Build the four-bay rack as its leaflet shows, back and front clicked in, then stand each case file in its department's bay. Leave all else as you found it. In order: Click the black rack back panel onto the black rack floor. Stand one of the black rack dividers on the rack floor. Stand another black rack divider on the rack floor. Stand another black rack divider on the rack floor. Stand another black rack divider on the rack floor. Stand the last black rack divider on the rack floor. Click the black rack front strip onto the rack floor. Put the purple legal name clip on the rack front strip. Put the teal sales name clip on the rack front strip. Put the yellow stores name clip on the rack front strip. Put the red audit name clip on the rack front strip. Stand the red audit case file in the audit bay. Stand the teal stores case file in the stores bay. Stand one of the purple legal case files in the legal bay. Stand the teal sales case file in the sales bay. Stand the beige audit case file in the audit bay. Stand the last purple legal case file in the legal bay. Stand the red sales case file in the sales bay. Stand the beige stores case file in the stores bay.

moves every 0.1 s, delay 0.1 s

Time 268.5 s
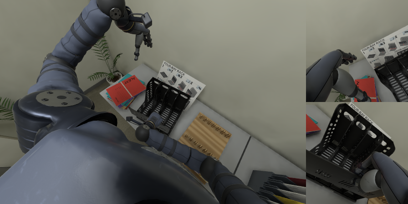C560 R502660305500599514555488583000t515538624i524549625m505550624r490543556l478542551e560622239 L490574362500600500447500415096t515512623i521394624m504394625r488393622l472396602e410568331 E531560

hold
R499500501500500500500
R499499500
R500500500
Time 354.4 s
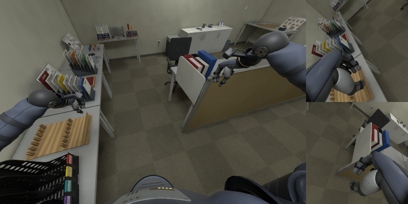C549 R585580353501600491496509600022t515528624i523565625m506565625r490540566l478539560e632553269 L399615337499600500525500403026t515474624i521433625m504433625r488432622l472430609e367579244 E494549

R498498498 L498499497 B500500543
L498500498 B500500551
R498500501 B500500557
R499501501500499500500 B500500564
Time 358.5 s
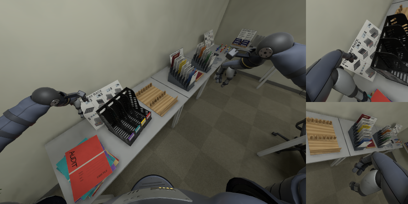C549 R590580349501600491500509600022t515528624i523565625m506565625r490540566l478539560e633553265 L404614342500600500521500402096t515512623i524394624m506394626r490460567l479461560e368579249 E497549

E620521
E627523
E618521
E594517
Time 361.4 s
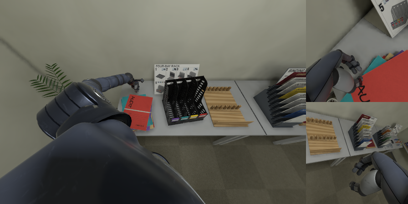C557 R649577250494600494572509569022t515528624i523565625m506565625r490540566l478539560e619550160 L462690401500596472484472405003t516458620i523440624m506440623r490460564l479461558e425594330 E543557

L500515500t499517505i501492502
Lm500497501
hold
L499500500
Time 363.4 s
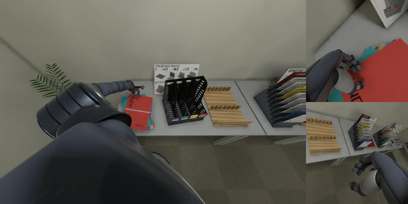C557 R649577250494600494572509569022t515528624i523565625m506565625r490540566l478539560e619550160 L463699392500596472485472405026t515474625i524433626m506433625r490460566l479461560e425598327 E543557

L500505500
L500506499
L500507499
L499500499
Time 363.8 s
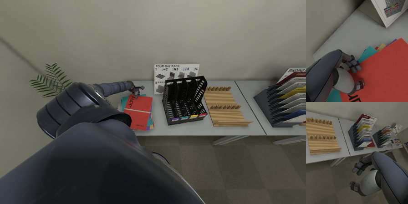C557 R649577250494600494572509569022t515528624i523565625m506565625r490540566l478539560e619550160 L463700393500596473485473405025t515474625i523435625m506434625r490460566l479461560e427599328 E543557

L499499498i501497501m500498501
hold
hold
Li500498500
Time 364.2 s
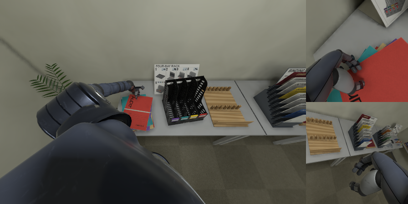C557 R649577250494600494572509569022t515528624i523565625m506565625r490540566l478539560e619550160 L463700393500596472485473405025t515474625i524434625m506433625r490460566l479461560e427599327 E543557

hold
L500500501i500498500
L499498507500501500500
L499497514
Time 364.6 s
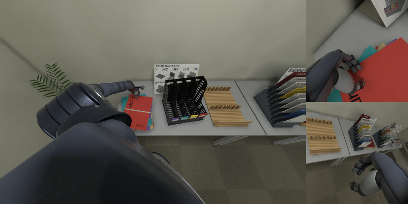C557 R649577250494600494572509569022t515528624i523565625m506565625r490540566l478539560e619550160 L463700393500596472484472405026t515474625i524432625m506433626r490460566l479461560e427599327 E543557

L499498519
L499500518i500501500
L500504508
L500506497
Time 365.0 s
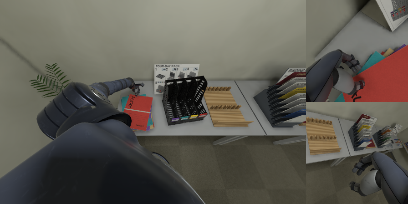C557 R649577250494600494572509569022t515528624i523565625m506565625r490540566l478539560e619550160 L462699400500596472484472405027t515474625i524432625m506433626r490460566l479461560e433600330 E543557

L500505490
L499501485
L500500478
L501500471m500501499
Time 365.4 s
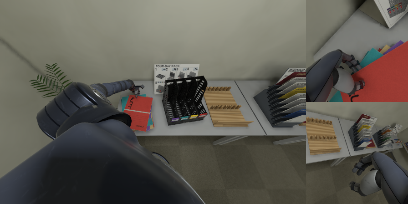C557 R649577250494600494572509569022t515528624i523565625m506565625r490540566l478539560e619550160 L462701395500596472484473405027t515474625i524432625m506432626r490460566l479461560e431600328 E543557

L501500466
L501499466
L501497471m500501500
L501492479500501500500m500501500
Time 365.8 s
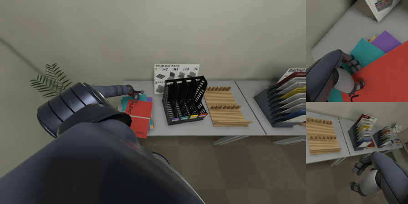C557 R649577250494600494572509569022t515528624i523565625m506565625r490540566l478539560e619550160 L463701381500596473484473405027t515474625i524433625m506432625r490460566l479461560e420598323 E543557

L500483488500503501500
L500478491500507502500
L501485483500514506500
L501494473501521509500
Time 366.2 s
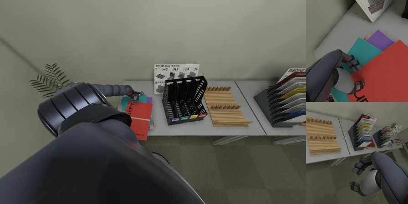C557 R649577250494600494572509569022t515528624i523565625m506565625r490540566l478539560e619550160 L463694375495596474477473406026t515474625i524433625m506433625r490460566l479461560e413592322 E543557

L501498467502525511500
L501498465502527511500
L501498464501527512500
L500499463501527512500
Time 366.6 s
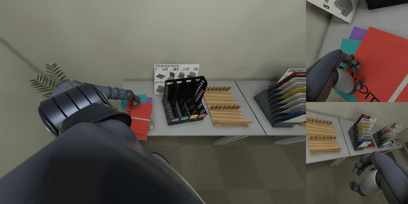C557 R649577250494600494572509569022t515528624i523565625m506565625r490540566l478539560e619550160 L462692361470594484448470420026t515474625i524433625m506433625r490460566l479461560e409587322 E543557

L500499464502527512500
L500498464502527512500
L501498463502527511500
L500499462502527511500
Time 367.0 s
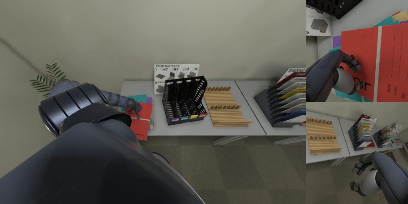C557 R649577250494600494572509569022t515528624i523565625m506565625r490540566l478539560e619550160 L461691346450587504426460445026t515474625i524433625m506433625r490460566l479461560e408586322 E543557

L499499462501527512500
L499499463501527512500
L499499463502526512500
L498499462502526512500
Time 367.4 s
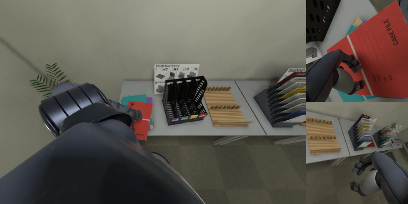C557 R649577250494600494572509569022t515528624i523565625m506565625r490540566l478539560e619550160 L461690330442577529418447477026t515474625i524433625m506433625r490460566l479461560e407588320 E543557

L498499462502527512500e504511494
L498499463502527512500
L498499463502527512500
L497499463502527512500
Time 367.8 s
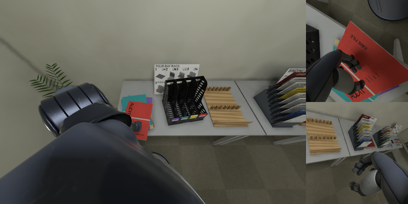C557 R649577250494600494572509569022t515528624i523565625m506565625r490540566l478539560e619550160 L460689315447565554426433507026t515474625i524433625m506433625r490460566l479461560e409593317 E543557

L496498463502527511500
L496499463502526512500
L496499464502526512500
L496500467502526511500
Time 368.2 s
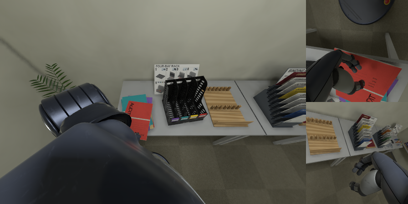C557 R649577250494600494572509569022t515528624i523565625m506565625r490540566l478539560e619550160 L459688299463554575447421531026t515474625i524433625m506433625r490460566l479461560e410600311 E543557

L496503474501523510500
L496508482501519509500
L496512490501516507500
L496515496501515506500
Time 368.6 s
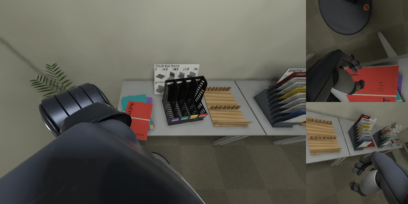C557 R649577250494600494572509569022t515528624i523565625m506565625r490540566l478539560e619550160 L458690290483548586472414543026t515474625i524433625m506433625r490460566l479461560e412605306 E543557

L496517500501514506500
L497519502501514506500
L496520502501514506500
L496520502500513506500
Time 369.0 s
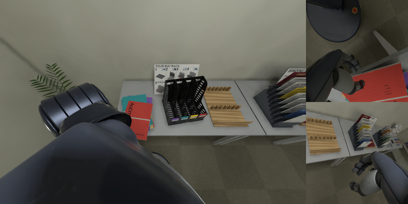C557 R649577250494600494572509569022t515528624i523565625m506565625r490540566l478539560e619550160 L457698290498545589490411545026t515474625i524433625m506433625r490460566l479461560e415608304 E543557

L496518502500512506500
L497514502500510504500
L498507501500505502500
hold
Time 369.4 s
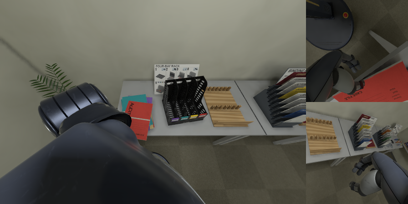C557 R649577250494600494572509569022t515528624i523565625m506565625r490540566l478539560e619550160 L456705290509545589504411545026t515474625i524433625m506433625r490460566l479461560e417610304 E543557

L500500500
L500500500500500500500
L500500502
L502500508e503499507
L504500513500499500500
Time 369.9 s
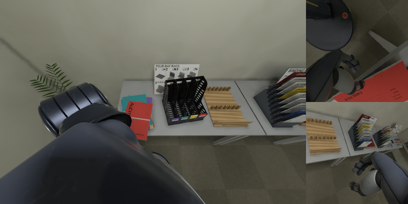C557 R649577250494600494572509569022t515528624i523565625m506565625r490540566l478539560e619550160 L456705291509545589505411545026t515474625i524433625m506433625r490460566l479461560e418610304 E543557

L505500515
L504500515500499500500
L504500515500499500500
L504500512500499500500t500494500i500505500m500505500
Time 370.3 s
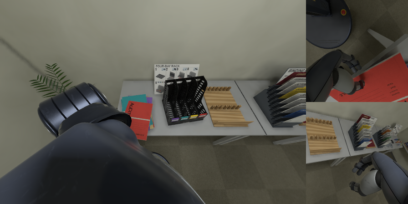C557 R649577250494600494572509569022t515528624i523565625m506565625r490540566l478539560e619550160 L458705298508545589504411545026t515474625i524433625m506433625r490460566l479461560e419609307 E543557

L502500507
Lt500494500i500505500m500505500
Lt500495500i500506500m500505500
Lt500495500i500505500m500505500
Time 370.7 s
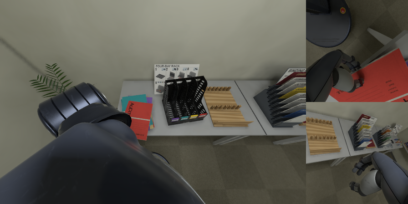C557 R649577250494600494572509569022t515528624i523565625m506565625r490540566l478539560e619550160 L459705300508545589504411545015t515468625i524438626m506438625r490460566l479461560e419608309 E543557

Lt500495500i500506500m500505500
Lt500494500i500506500m500505500
Lt500500499i500506500m500505500
Lt500500499m500505500
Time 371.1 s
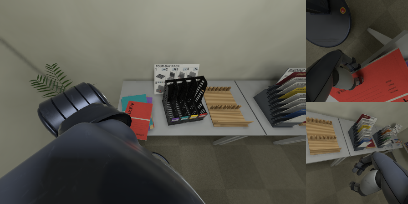C557 R649577250494600494572509569022t515528624i523565625m506565625r490540566l478539560e619550160 L459705300508545589504411545006t515464625i524444626m506444626r490460566l479461560e419608309 E543557

Lt501490497i498505498m500503498
Lt502479493i497508496m499505496r500500497l500500498
Lt503470488i497511494m499509494
Li497513494m499511494l501500497
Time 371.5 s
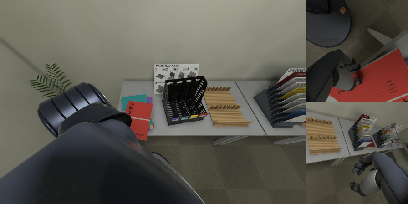C557 R649577250494600494572509569022t515528624i523565625m506565625r490540566l478539560e619550160 L459705300508545589504411545003t515463624i523445626m506445625r490460565l479461559e419608309 E543557

Lr500500497l501499497
Lt503474489
Lr500500497l500500498
Lr500500497l500500498
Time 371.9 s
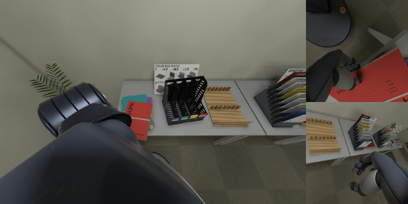C557 R649577250494600494572509569022t515528624i523565625m506565625r490540566l478539560e619550160 L459705300508544589504410544002t515462624i523445625m507445625r490460561l479460555e419608309 E543557

hold
Lr500499497l500499498
L500496500
L500483502497500501500
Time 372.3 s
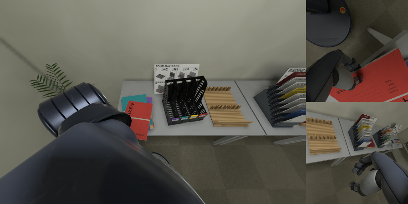C557 R649577250494600494572509569022t515528624i523565625m506565625r490540566l478539560e619550160 L459705300508545589504410544002t515462624i523445625m507445625r491460558l479460553e419608309 E543557

L500467506495500502500t503475489r499499498l500499498
L501452510494500502500
L504442513493499502500
L511439517492495502500m499512494r500498499
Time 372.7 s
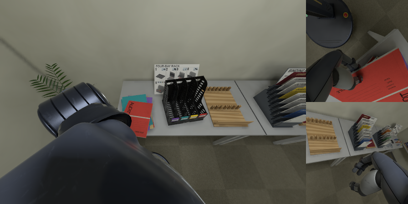C557 R649577250494600494572509569022t515528624i523565625m506565625r490540566l478539560e619550160 L459689303506552585506414552001t515461624i523445625m507445625r490459556l478459551e414600316 E543557

L520443522491490501500
L533451527492483499500
L543459532493477499500
L549465534493473499500e527505520
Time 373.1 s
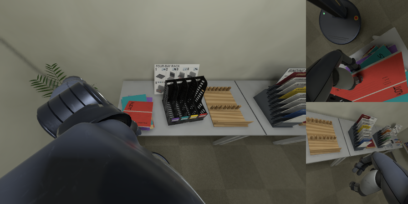C557 R649577250494600494572509569022t515528624i523565625m506565625r490540566l478539560e619550160 L469666312491563577494422563001t514462624i523446625m507445625r490457556l478459551e413586327 E543557

L552469535493472498500
L552470536493472498500
L549469536492471498500i498510496
L542468536492471496500
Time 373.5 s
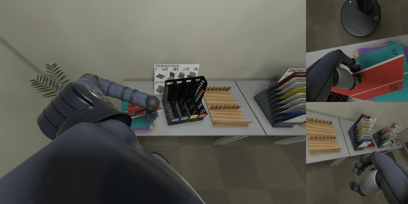C557 R649577250494600494572509569022t515528624i523565625m506565625r490540566l478539560e619550160 L490652327463572559466430563000t514462624i523447625m507445625r490457556l478459551e426590334 E543557

L531468538492472494500
L514467540492473491500
L499467542492474489500
L487467543492475487500t506474489m498512494
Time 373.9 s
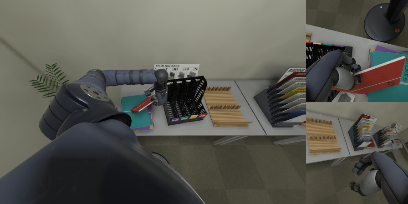C557 R649577250494600494572509569022t515528624i523565625m506565625r490540566l478539560e618550160 L501638343452582530434444550000t513462624i523448625m507445625r490457556l478459551e432588339 E543557

L481465542492476486500
L483457538492477485500
L490448530493480485500
L501441517495486487500
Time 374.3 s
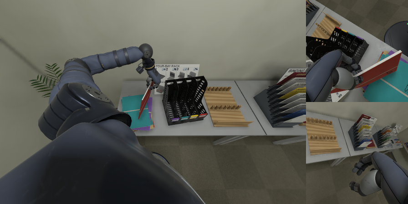C557 R649577250494600494572509569022t515528624i523565625m506565625r490540566l478539560e619550160 L495621359466594503410466528001t514463625i523448625m506447624r490457556l478459551e420573339 E543557

L510437506497492489500m499509495
L514436499498496490500
L514437497499497491500
L515437496499497491500
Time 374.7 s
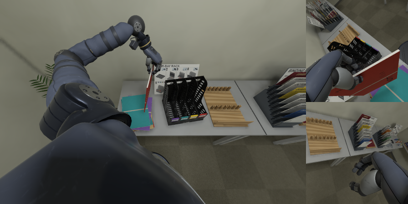C557 R649577250494600494572509569022t515528624i523565625m506565625r490540566l478539560e619550160 L500594362483598496403484518000t515462625i523447625m506447624r490457556l478459551e416564339 E543557

L516437496498497490500
L518438497498497490500
L523441497498497491500
L534448498499496492500
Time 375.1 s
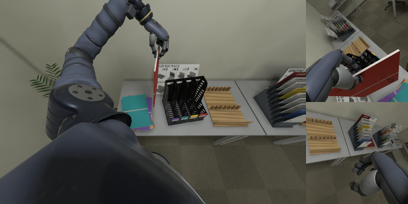C557 R649577250494600494572509569022t515528624i523565625m506565625r490540566l478539560e619550160 L508567360498600493401499514000t515462625i523447625m506447624r490457556l478459551e424564345 E543557

L545458499499495493500
L555472500499494494500
L562485501500494496500
L565496502501494498500
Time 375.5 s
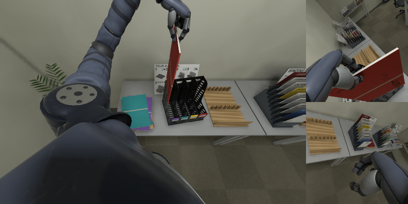C557 R649577250494600494572509569022t515528624i523565625m506565625r490540566l478539560e619550160 L529551360508599491401509506000t515462625i523446625m506446624r490457556l478459551e446562353 E543557

L565503502501493498500
L564506502500493498500
L564506503501494498500
L565506503501493498500
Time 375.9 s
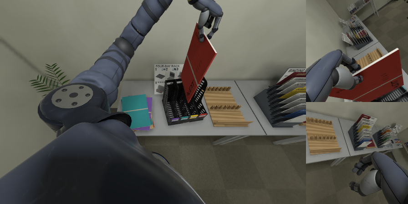C557 R649577250494600494572509569022t515528624i523565625m506565625r490540566l478539560e619550160 L558552361510599492401510496000t515462625i523446625m506446624r490457556l478459551e469560355 E543557

L564507503501493499500t503474489
L562507503501494499500
L556506503501494498500
L543504503501495498500
